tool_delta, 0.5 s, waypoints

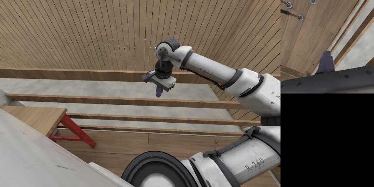R 95 349 337, 0 100 0, -66 0 75, 0. Base. Camera 1405, 0 71 70, 100 0 0

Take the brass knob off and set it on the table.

R500500500500500500500 B500500348
